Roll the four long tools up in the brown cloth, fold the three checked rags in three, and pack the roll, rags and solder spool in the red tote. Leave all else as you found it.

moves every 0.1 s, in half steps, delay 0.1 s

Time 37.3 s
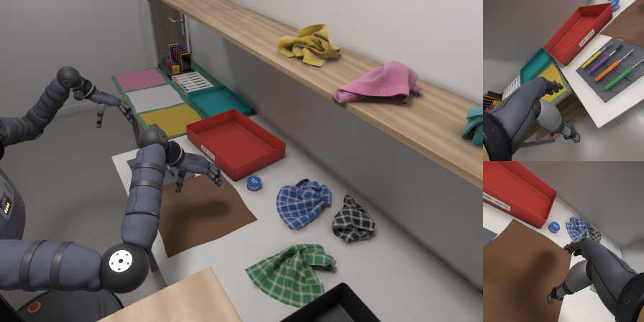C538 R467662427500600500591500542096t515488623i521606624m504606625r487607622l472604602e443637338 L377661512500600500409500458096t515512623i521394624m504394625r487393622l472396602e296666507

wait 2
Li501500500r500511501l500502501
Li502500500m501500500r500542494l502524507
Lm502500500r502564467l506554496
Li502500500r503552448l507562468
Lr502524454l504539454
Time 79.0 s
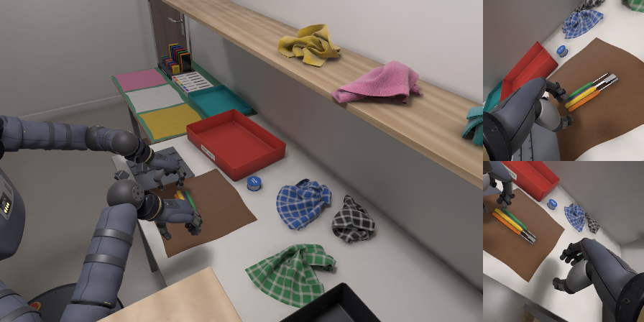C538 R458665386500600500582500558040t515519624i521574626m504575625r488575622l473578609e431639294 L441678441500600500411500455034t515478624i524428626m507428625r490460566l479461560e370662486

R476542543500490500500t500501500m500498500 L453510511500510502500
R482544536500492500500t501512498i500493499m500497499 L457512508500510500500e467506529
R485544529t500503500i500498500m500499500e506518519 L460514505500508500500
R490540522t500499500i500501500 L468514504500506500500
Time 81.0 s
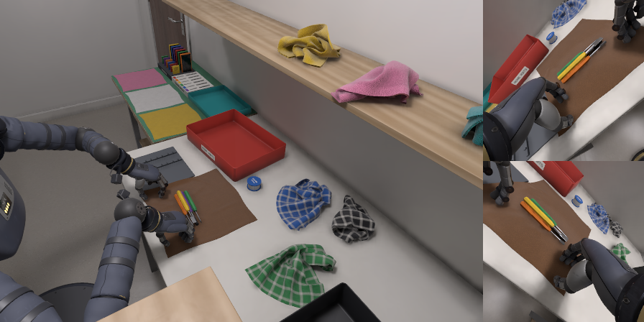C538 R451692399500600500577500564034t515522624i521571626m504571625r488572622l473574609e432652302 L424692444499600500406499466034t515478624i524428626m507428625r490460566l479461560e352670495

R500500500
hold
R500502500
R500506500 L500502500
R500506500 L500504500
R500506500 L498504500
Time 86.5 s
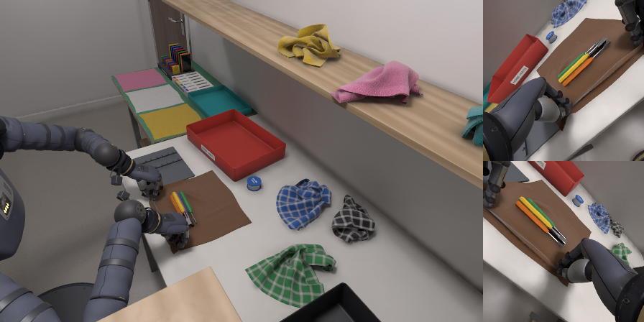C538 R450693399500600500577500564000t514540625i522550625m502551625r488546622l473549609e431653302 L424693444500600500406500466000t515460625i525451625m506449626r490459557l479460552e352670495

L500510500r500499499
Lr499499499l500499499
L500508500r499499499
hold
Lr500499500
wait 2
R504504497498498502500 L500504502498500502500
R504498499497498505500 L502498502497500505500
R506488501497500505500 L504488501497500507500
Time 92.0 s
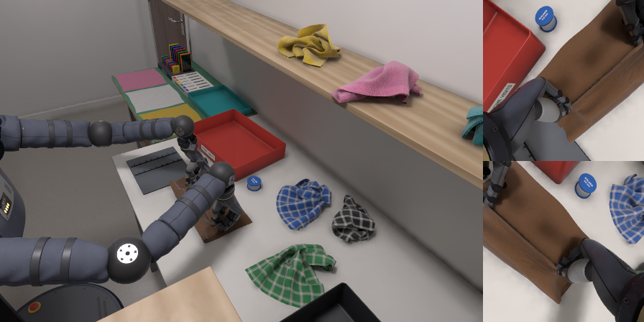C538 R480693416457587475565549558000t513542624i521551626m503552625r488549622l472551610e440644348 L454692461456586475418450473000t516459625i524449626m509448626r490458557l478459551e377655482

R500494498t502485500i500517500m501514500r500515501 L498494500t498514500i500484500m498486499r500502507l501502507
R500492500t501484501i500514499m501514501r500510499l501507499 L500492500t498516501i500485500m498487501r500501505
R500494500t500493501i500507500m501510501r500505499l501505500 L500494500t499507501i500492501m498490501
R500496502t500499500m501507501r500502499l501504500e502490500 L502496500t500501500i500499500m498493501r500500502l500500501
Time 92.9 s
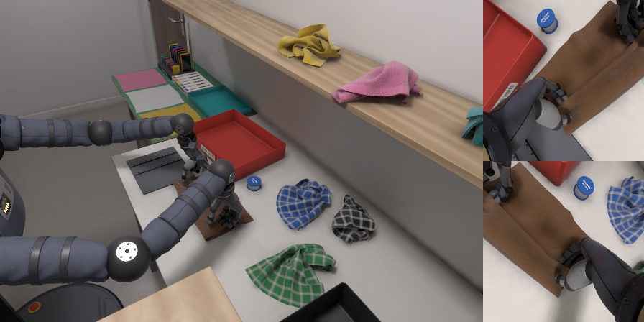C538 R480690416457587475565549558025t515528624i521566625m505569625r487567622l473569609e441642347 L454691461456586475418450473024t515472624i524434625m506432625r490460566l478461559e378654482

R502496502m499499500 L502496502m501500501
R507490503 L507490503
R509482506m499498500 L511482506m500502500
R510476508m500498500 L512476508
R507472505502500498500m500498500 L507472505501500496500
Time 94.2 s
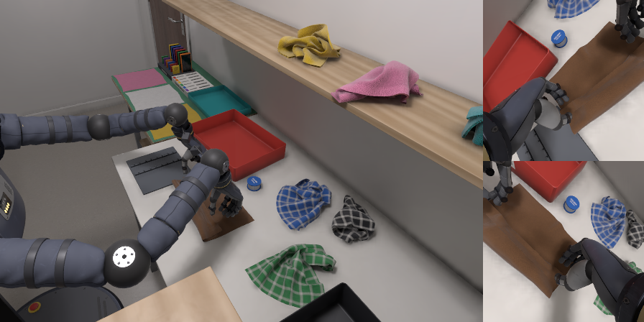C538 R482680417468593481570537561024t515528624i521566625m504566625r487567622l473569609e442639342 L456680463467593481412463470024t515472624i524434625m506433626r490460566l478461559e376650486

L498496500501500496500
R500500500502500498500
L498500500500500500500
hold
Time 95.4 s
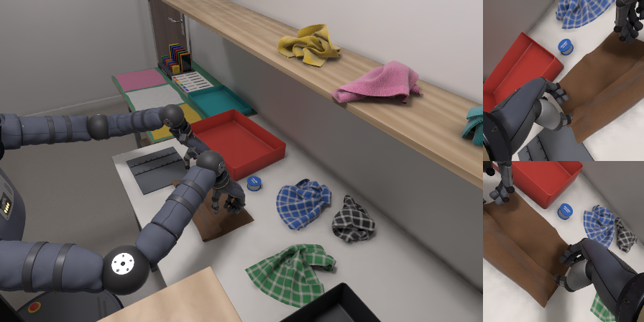C538 R486679419478597487573525563027t515526624i521568625m504568625r487569622l473570609e442640340 L460679464478597487409475467027t515474624i524432625m506432625r490460566l478461559e375651487

R520502510508500488500 L520504508508498488500
R518504511508500488500 L520504508508498486500
R518506511508500488500 L520504508508498486500
R518506511506500487500 L518506511508498488500
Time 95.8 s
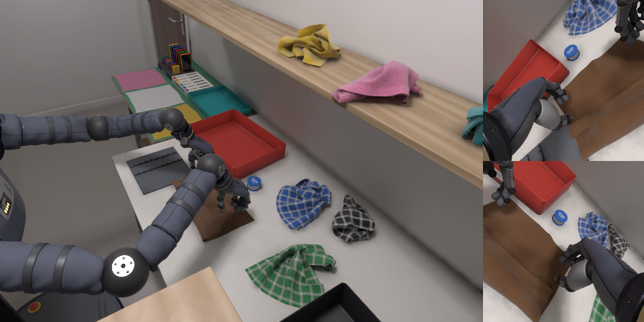C538 R491680422487599493575515565027t515526624i521568625m504568625r487569622l473570609e442642339 L465680467487599493408486464027t515474624i524432625m506432625r490460566l478461559e375652487

R518506511506500487500 L520506510506498489500
R521512512506498489500 L523510512506498489500
R523516512506498491500 L525516512506498491500
R521520512505498493500 L525520512505498493500
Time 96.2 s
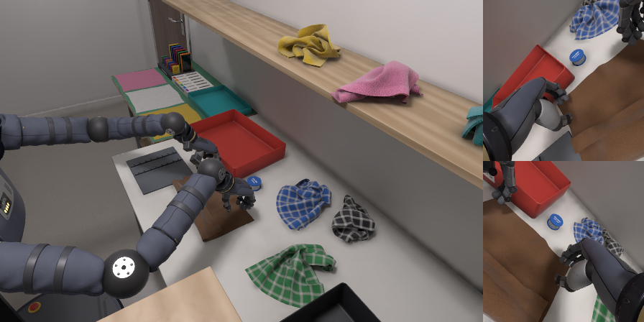C538 R496683424496600497575505566027t515526624i521568625m504568625r487569622l473570609e441643339 L470682469496600498408495462027t515474624i524432625m506432625r490460566l478461559e375653486

R516526511503498495500e498506509 L520524510503498493500
R509528506503498495500e498506500 L511526506503498495500
R502524502 L503526504502498498500
R500520498 L500522502m500499500
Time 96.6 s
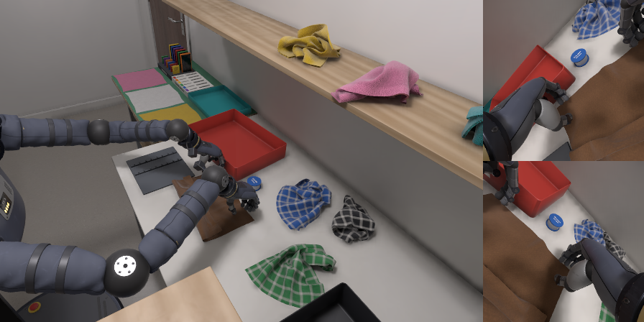C538 R499688426499600500574501567027t515526624i521568625m504568625r487569622l473570609e441645341 L474688471499600500408500461027t515474624i524432625m506433625r490460566l478461559e375655484

R500518500 L500518502
R500514500 L500514500
R498510500 L500510500
L500506500
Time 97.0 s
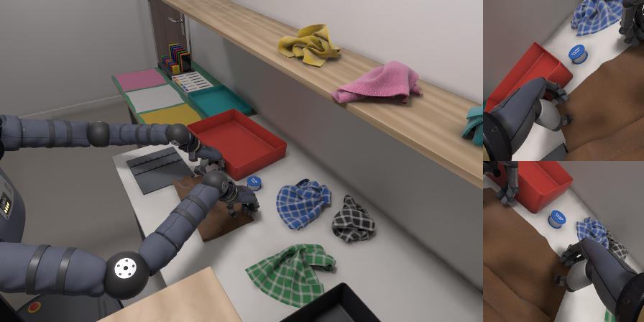C538 R499692426500600500574500567027t515526624i521568625m504568625r487569622l473570609e440647341 L474692471500600500408500461027t515474624i524432625m506432625r490460566l478461559e375656484

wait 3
R500500500
R500502500 L500502500
R500504500 L500504500
R500504500
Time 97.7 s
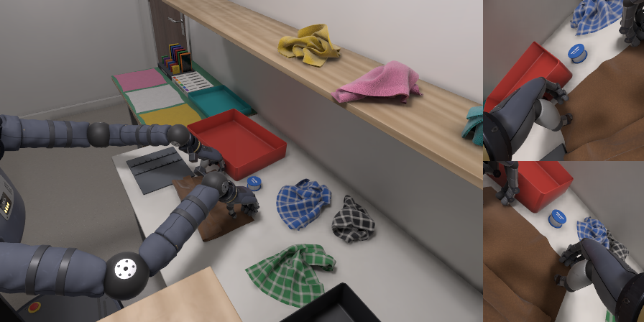C538 R499692426500600500574500567027t515526624i521568625m504568625r487569622l473570609e440647341 L474692471500600500408500461027t515474624i524432625m506432625r490460566l478461559e375657484

R500504500 L500502500
L500504498
R498504500
L500504500
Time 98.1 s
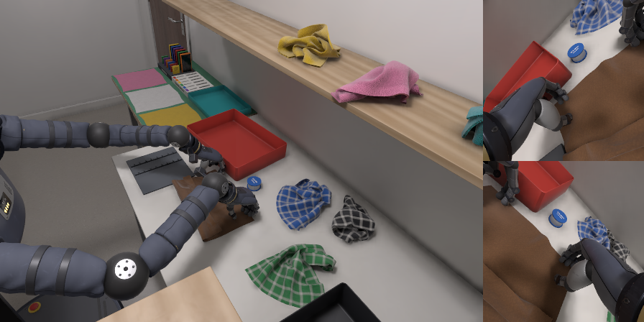C538 R499693426500600500574500567027t515526624i521568625m504568625r487569622l473570609e440648341 L474693471500600500408500461027t515474624i524432625m506432625r490460566l478461559e374657484

R500506500
L500504500500500500500
R500508498 L500506500
hold
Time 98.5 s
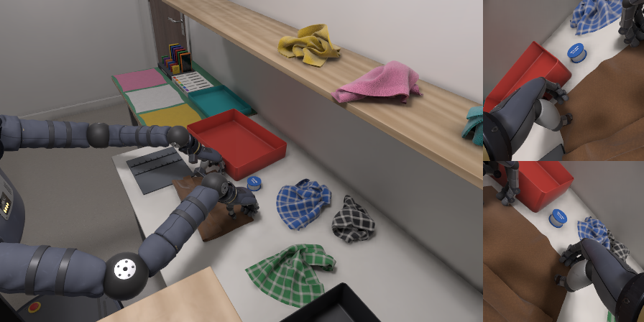C538 R499693426500600500574500567027t515526624i521568625m504568625r487569622l473570609e440648341 L474693471500600500408501461027t515474624i524432625m506432625r490460566l478461559e374657484

hold
Rm501501500
hold
Li500501500
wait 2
Rt500504500i500496500m499496500r500495500l500495500 L498506500t500496500i500504500m500505500
R498508498 L498506498
R495508497t500504500i500495500r500495500l500495500 L496506499i500504500m500505500
R495508497t500504500i500495500m500496500r500495500l500494500 L496506499t500497500i500504500m500505500
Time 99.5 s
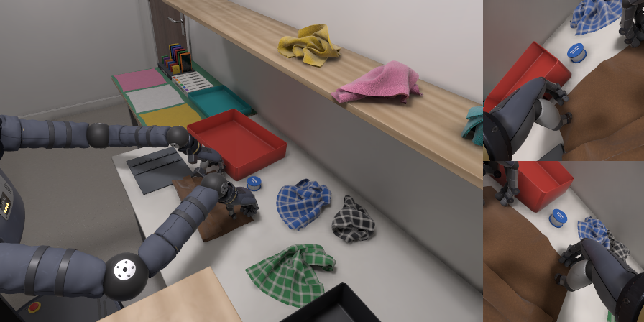C538 R499693426500600500574500567023t515528624i521565625m504565625r487565622l472567610e440648341 L474693471501600500408501461021t515472624i524435625m506436625r490460566l478461559e374658484

R495508497m500496500r500495500l500494500 L496506499t500497500i500504500m500505500
R495508497t500503500i500495500m500496500r500495500l500494500 L494508499i500504500m500505500
R495510497t501504500i500495500m500496500r500495500l500494500 L494508499t500497500i500504500m500505500
R495510497i500495500m500496500r500495500l500494500 L494508499t500497500i500504500m500504500
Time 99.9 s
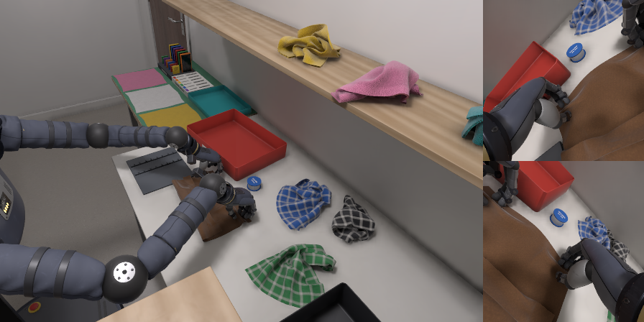C538 R498693426500600500574500567013t514532624i521560625m504561625r487559622l472560610e440648339 L473693471501600500408501461012t515468624i524440625m506441625r490460566l478461559e373658484

R495510495t501503500i500495500m500496500r500495500l500494500 L496508499t500497500i500504500m500504500
R495510495t501503500i500495500m500496500r500495500l500494500 L496508499t500497500i500504500m500504500
R495510495t500503500i500495500m500496500r500494500l500494500 L493508497t500497500i500504500m500504500
R495510495t500503501i500495500m500496501r500494500 L493510497t500497500i500504500m500504500
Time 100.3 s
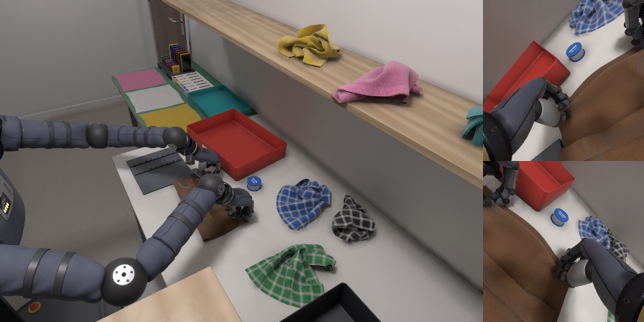C538 R496693425500600501574500567004t515536624i521554625m504556625r487554622l472553610e440649338 L472693470501600500408501461003t515464624i524445625m506447625r490460566l478461559e373659485

Rt500503500i500495499m500496500r500495500 Lt500497500i500504500m500504500
Rt500505500i500494498m500495500 Lt500497500i500503500m500504500
Rt500507500m500494500 L498510500t500496500i500504499m500504500
Rt500502500i500498500 Lt500497500i500504499m499500500
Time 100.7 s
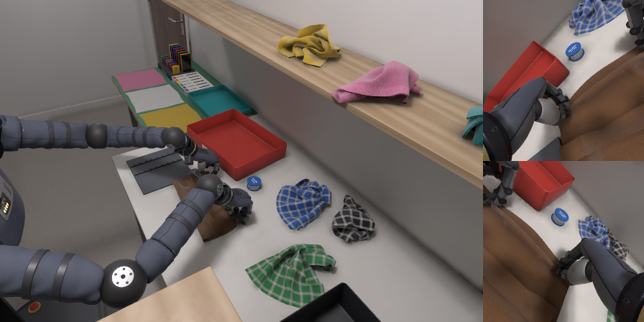C538 R496693425500600501574499567000t515538625i521552626m504552626r487547622l472549610e440649337 L471693470501600500408501461000t515463624i524449625m506450625r490460566l478461559e372659485

Rt501516495i499490497m501495498 Lt501486496i498506498m499506497r500500499l501500499
Rt503530487i498483493m501492495 Lt503474489i496512495m498513493r500500497l501500497
Rt505539479i497477489m501490493 Lt505464481i494516492m498518489
Rm501490494 L500508502i495516492r500500497
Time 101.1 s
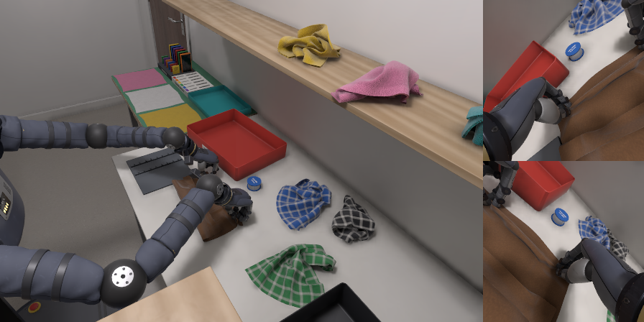C538 R496693425500600500574500567000t515539625i521552626m504549626r487547622l472549610e440649337 L471693469501600500408501461000t515462625i524451625m506450625r490460565l479461558e372659485

R502504498t505536480 L498502502500500500500r500500497l501500497
R499494496500500498500 L494494501502500500500
R495482495501502496500 L490482500504500497500t505466482i495517492r500500497
R491472494503502495500t504534482 L487470498503500495500r500500497l500500498
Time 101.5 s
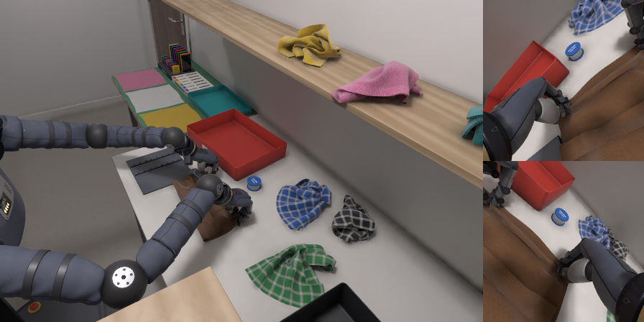C538 R496692425500600500574499567000t516543624i522553626m504548624r487547622l472549610e440649337 L470693469500600501408501461000t515460624i523451625m507451625r490460561l479461555e372659485

R488466490503500493500 L485464495503500495500
R486464488503500493500 L484464493503500493500r500499498l500499498
R481466487503500495500 L482466489503500493500r500499498
R479470486503500493500 L477470488503500495500
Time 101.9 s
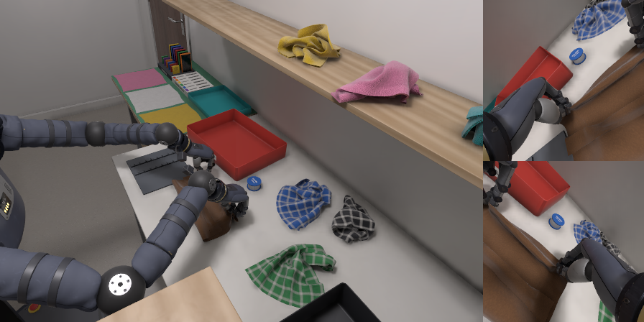C538 R493686423505600503575495566000t516543624i522553627m504548625r487547622l472549610e440647332 L468685468505600503408506461000t515461624i523451625m507451625r490460558l479461553e370658488

R475474484503500493500 L473472487505500495500r499499499l500499499
R470478483503500493500 L470476483505500493500
R470482481505500493500 L468482484503500493500r500499499
R468486480505500493500 L466486482503500493500r500498499l500499499
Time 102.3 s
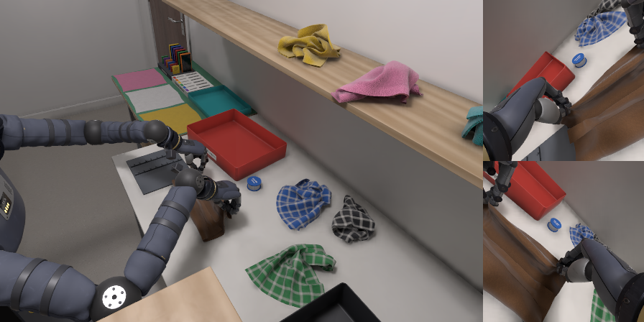C538 R488679420510599505574489566000t516544624i522553627m504548625r487547622l472549610e440647325 L462679465510599506409512461000t515461624i524451625m507451625r490459557l479459551e368659490

R466490480503500493500 L466490480505500493500
R466494480503500493500 L464496480505500493500
R468498482503500493500 L466498482503500493500e482506514
R473498485503500495500e492502471 L473498485503500495500
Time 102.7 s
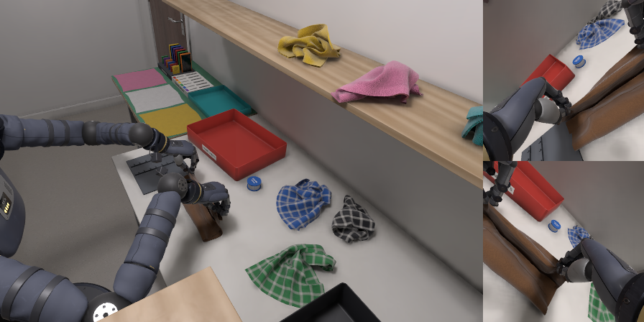C538 R480677416516598508573483566000t516544624i522553627m504548625r487547622l472549610e438648318 L455677461516598509410518462000t515460624i524451625m507451625r490457556l478458551e364661493

R479498488504500497500e496496478 L480498490504500497500
R488500490502500498500 L486500492
R495502495 L493502495
L498500500
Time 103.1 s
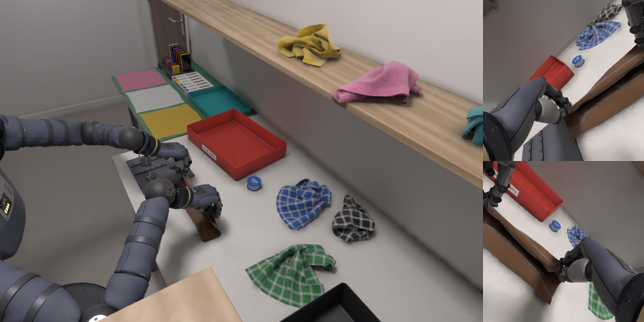C538 R476677413519598511573479565000t516544624i522553627m504548625r487547622l472549610e437648313 L450677458518598511410521462000t515460624i524451625m507451625r490457556l478458551e362662494

hold
R500500500
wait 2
R493502495502500498500 L491502498502500498500
R484504491 L482504491501502496500
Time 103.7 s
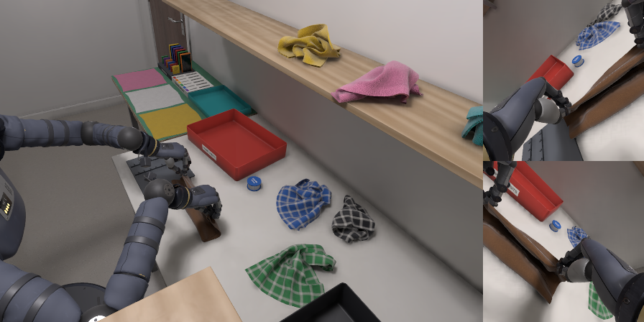C538 R476677413519598511573479565000t516544624i522553627m504548625r487547622l472549610e437648313 L450677458518598511410521462000t515460624i524451625m507451625r490457556l478458551e362662494

R477506486501498496500 L477508488503502493500
R475508484503498493500 L475510488503500493500
R477514484503500495500 L473514487503500495500
R477516486503500495500 L475516486503500495500
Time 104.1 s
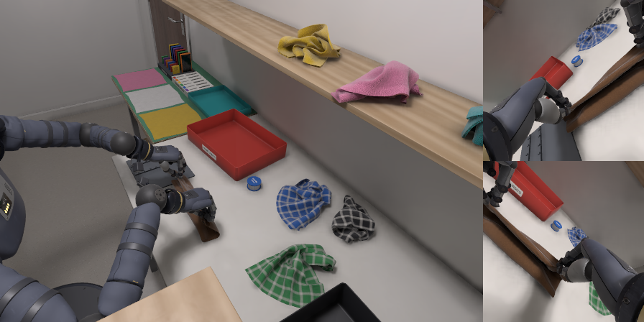C538 R471678411522597512571475566000t516544624i522553627m504548625r487547622l472549610e435650308 L446678456523597513411526463000t515460624i524451625m507451625r490457556l478458551e359665495

R479520486503500495500 L477520488503500495500
R479522488501500496500 L480520490503500495500
R482524489501500496500 L482522491
R486524488 L484524493502500498500
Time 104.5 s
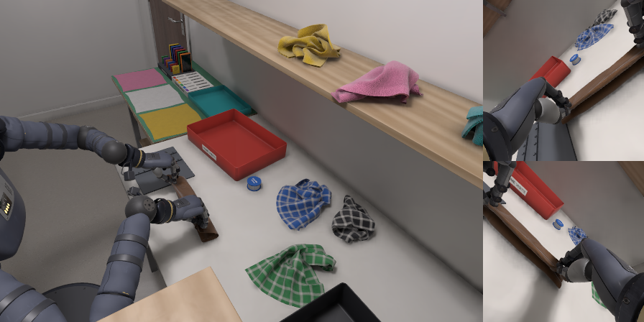C538 R466682408525596514571472565000t516544624i522553627m504548625r487547622l472549610e432653304 L441682453526595515412530463000t515460624i524451625m507451625r490457556l478458551e355668495

R488524490 L484526493
R489524494 L487524494
R491522496 L491520496
R493518495 L493518497
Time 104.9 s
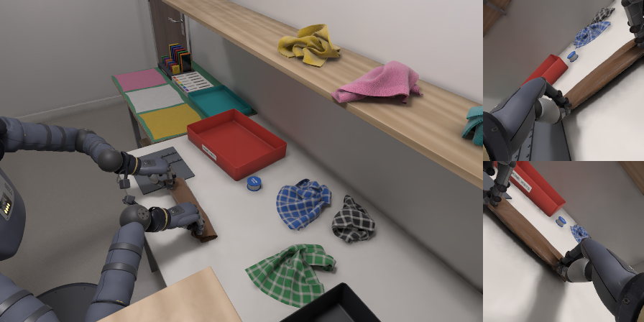C538 R463687406526595515570470565000t516543624i522554627m504548625r487547622l472549610e430656302 L438688451527595516412531464000t515460624i524451625m507451625r490457556l478458551e352671495

R497514496 L495514497e494500503
R500508498 L498510498
R500504498
hold
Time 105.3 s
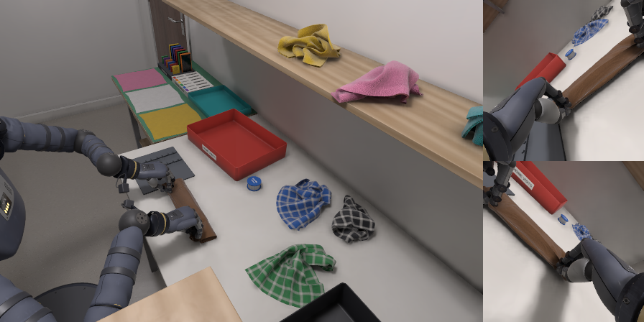C538 R463690405526595515570470565000t516543624i522554627m504548625r487547622l472549610e429657301 L437691450527595516412531464000t515460624i524451625m507451625r490457556l478458551e351672495

hold
hold
L498500500498500502500
R500500500499500504500 L498500500497500505500
R500500500496500509500 L500498500497500507500
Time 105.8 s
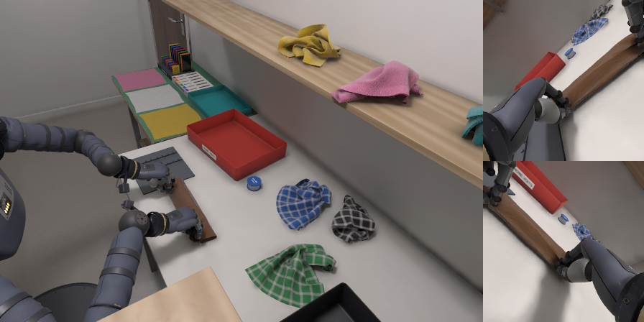C538 R462691405526595515570471565000t516543624i522554627m504548625r487547622l472549610e429657301 L436691450526595515412530463000t515460624i524451625m507451625r490457556l478458551e351672495

R500500500494500509500 L500498500496500509500
R500498500494502511500 L500500502494500511500
R500500500492502512500 L500500502492500514500
R500500500492502512500 L500500500492500514500
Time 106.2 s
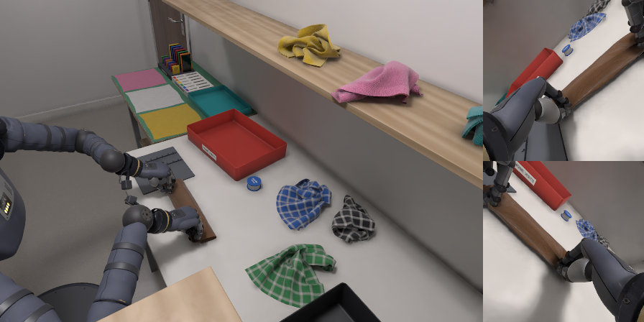C538 R462691405518598510573480565000t516544624i522553627m504548625r487547622l472549610e430656303 L436691450519598511410522462000t515460624i524451625m507451625r490457556l478458551e352671494

R500500498492502514500 L500498500492500512500
R500500498492500514500 L498500500492500512500
R500500500492500512500e510486512 L498500500492500514500
R500500500492502512500 L500500502492500514500
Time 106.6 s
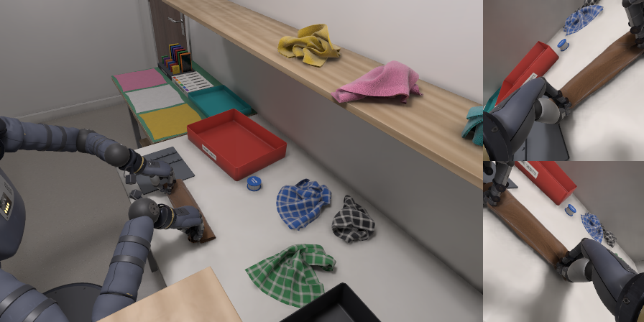C538 R462691405508600504575491566000t516544624i522553627m504548625r487547622l472549610e432654305 L436691450509599505408510461000t515460624i524451625m507451625r490457556l478458551e354670494

R500500500492502514500 L500500502492500514500
R500500500492500514500 L498500500494500513500
R500500498492500514500 L498500500494502513500
R500500498494502511500 L500500500492500512500
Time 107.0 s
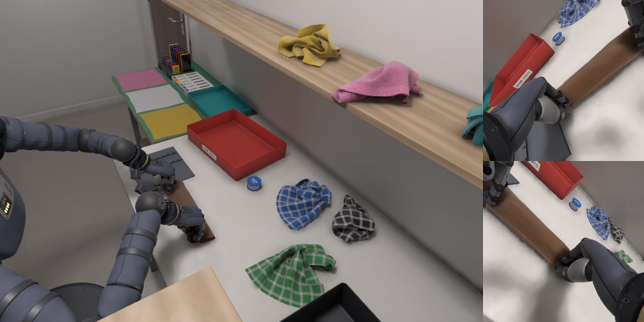C538 R461691405498600499576502565000t516544624i522554627m504549625r487547622l472549610e434652308 L435691450499600500408499461000t515460624i524451625m507451625r490457556l478458551e356669493

R500500500494502509500 L500500500492500512500
R500500500494500509500 L498500500496500509500
R500500500496500509500 L500500500497500507500
R500500500497500505500 L500500500497500507500
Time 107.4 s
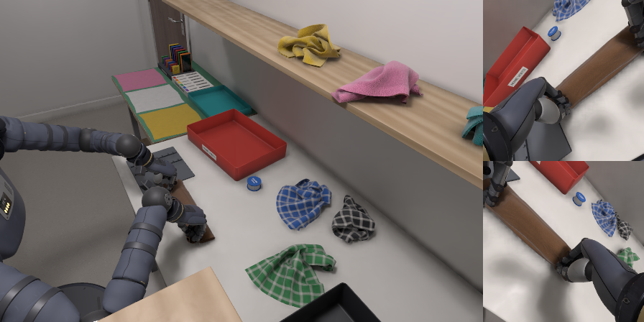C538 R461691404490599494576511565000t516544624i522554627m504549625r487547622l472549610e436651311 L435691450491599495408490461000t515460624i524451625m507451625r490457556l478458551e358669492

R502500498498500502500 L500500500497500505500
R500500498498500502500
hold
hold
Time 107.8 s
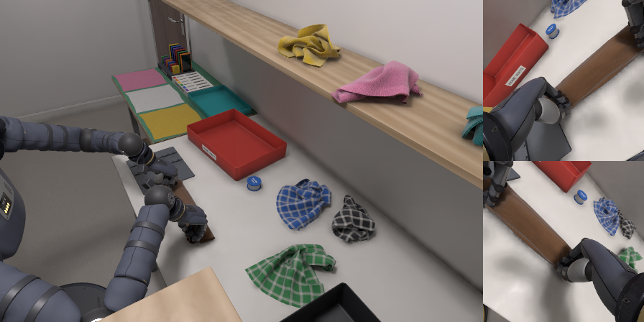C538 R461691404488599493575514564000t516544624i522554627m504549625r487547622l472549610e436650312 L435691449489599493409487461000t515460624i524451625m507451625r490457556l478458551e359668492

hold
Rt503528485i497478490m501493496r500502500l500502500 Lt504470485i496514493m498515491l500500501
Rt501512494i499491496m500502499r500508500l499507500 Lt502486493i499500499m499502496r500501502l501502502
Rt499491499i499506498m500512500r499515500l499514500 Lt501505499i501489500m500488499r500502507l501502505
Rt498483501i499512500m500516501r500516500l500515500 Lt501512500i503486500m500484500r500502509l501502507
Rt498481501i498514499m501516500 Lt500516502i502484500m500484501l500501506
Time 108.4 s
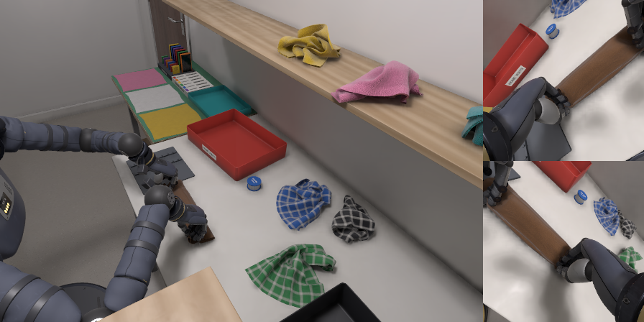C538 R461691404488599493575514564000t516544623i522556627m504553625r487554622l471555610e436650312 L435692449489599493409487461000t515459623i523446626m506448624r490459559l479460553e359668492

Ri499509499m501508500r501506500l500507500 L500498500t499511502i501491500m500491501r500500504
Rt500496500i500502499m500502500l501504500 Lt500504501m500498501l500500502
Lm500501500
Rr500501500 L500500500t500499500
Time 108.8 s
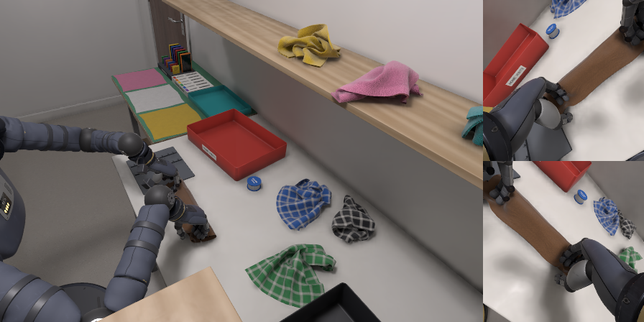C538 R461691404488599493575514564026t515526624i521567625m504567625r488565622l472567610e436650312 L435691450488599493409487461025t515473625i524433625m506433625r490459566l479461559e359668492

Rt500501500 Li500501500
R500502500 L500502500
L500504500
R500502500
R500502500 L500502500
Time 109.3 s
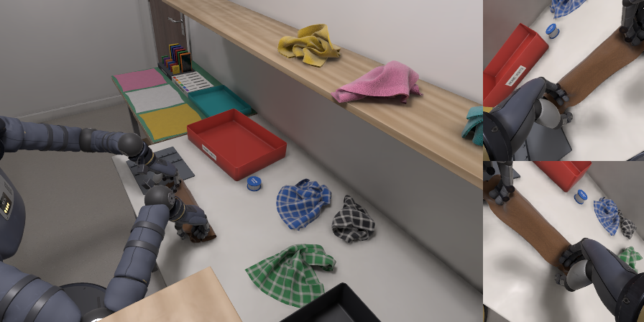C538 R461692404488599493575514564023t515528624i521566625m504566625r488566622l473568610e436651312 L435692450489599493409487462023t515472625i524434625m506434625r490459566l479461560e359668492

L500502500
R500502500
Li499500500
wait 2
R495500497i500499501 L493502497
R489500494 L489500494m501500501
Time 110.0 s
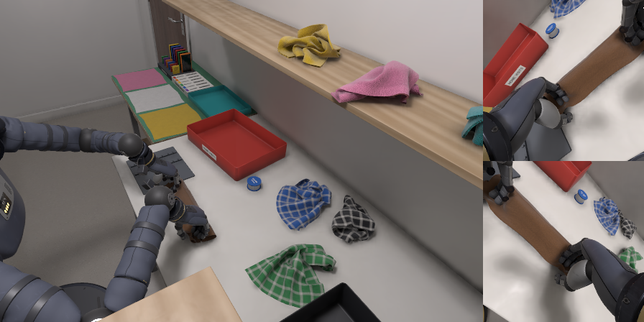C538 R461692404488599493575514564023t515528624i521566625m504566625r488566622l473568610e436651312 L435692450489599493409487462023t515472625i523435625m506434625r490459566l479461560e359668492

R484500493 L486500492i501499501
R484500491i499500500 L484500491
R484500491 L484500489
R484500491 L482502489i500501499m499500499e495498505
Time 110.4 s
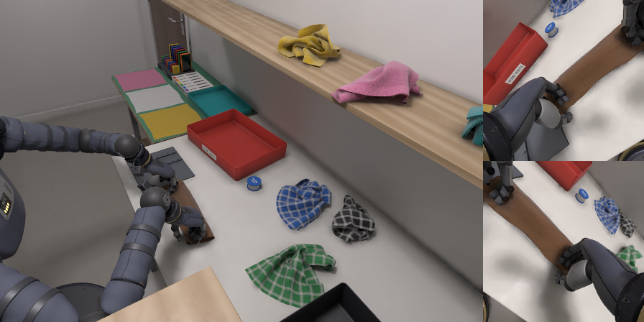C538 R458692403488599493575514564023t515528624i521565626m504566625r488566622l473568610e435651310 L432692448489599493409487461023t515472625i524434626m507434626r490459566l479461560e358669492

R482500489i500500499 L482502491
R482502489 L482500491
R484500491 L482500489
R484500491 L484500489
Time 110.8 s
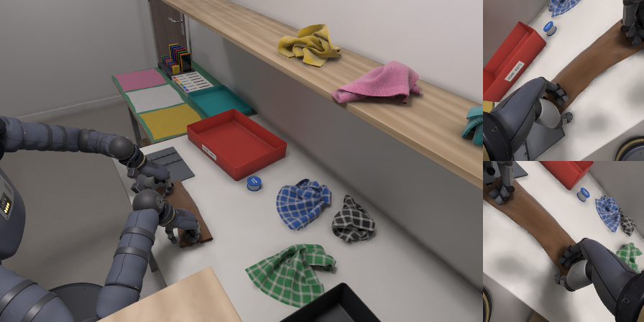C538 R454692400488599493575514564023t515528624i520565625m504566625r488566622l473568610e434651308 L428692446489599493409487461023t515472625i524435625m506434625r490459566l479461560e356670493

R482500491 L484500491
R484500491 L484500491
R486500490 L484500493
R488500492 L489500494
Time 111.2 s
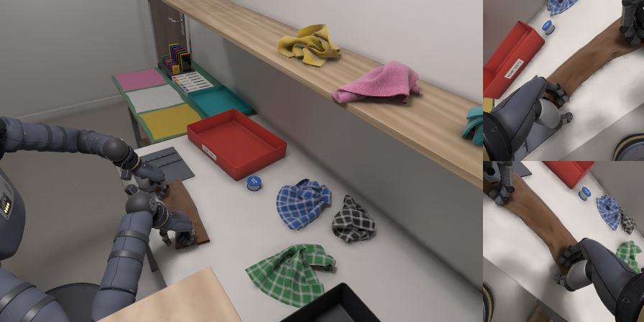C538 R450692398488599493575514564023t515528624i520565625m504566625r488566622l473568610e433651305 L424692444489599493409487461023t515472625i524435625m506434625r490459566l479461560e356671492

hold
L498500498
hold
R498500500 L500500500
